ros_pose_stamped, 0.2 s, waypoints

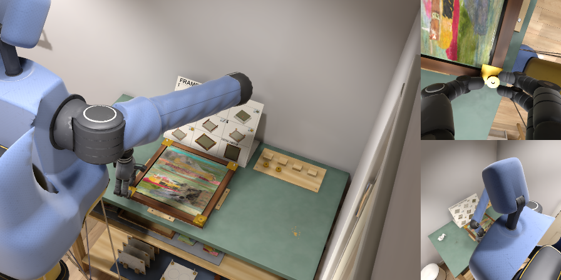R 378 -81 48, 0 0 -100, -98 -19 0, 24, tips 0 -24 158, 15 22 160, -15 23 160. Base. Camera -646 -862 1571, 66 28 -70, 43 -90 5
pose: {position: {x: 0.3776, y: -0.0808, z: 0.0481}, orientation: {x: 0.772, y: -0.636, z: 0.000, w: 0.001}}
gripper: {position: 0.0236}
thumb: {thumb_x: 0.0000, thumb_y: -0.0235, thumb_z: 0.1581}
index: {index_x: 0.0152, index_y: 0.0224, index_z: 0.1603}
middle: {middle_x: -0.0152, middle_y: 0.0228, middle_z: 0.1603}
base: {forward: 0.0000, left: 0.0000, turn_left: 0.000}

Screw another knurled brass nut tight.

pose: {position: {x: 0.3768, y: -0.0794, z: 0.0481}, orientation: {x: 0.891, y: -0.454, z: 0.000, w: 0.001}}
gripper: {position: 0.0238}
thumb: {thumb_x: 0.0000, thumb_y: -0.0228, thumb_z: 0.1580}
index: {index_x: 0.0152, index_y: 0.0223, index_z: 0.1602}
middle: {middle_x: -0.0152, middle_y: 0.0225, middle_z: 0.1602}
base: {forward: 0.0000, left: 0.0001, turn_left: 0.000}
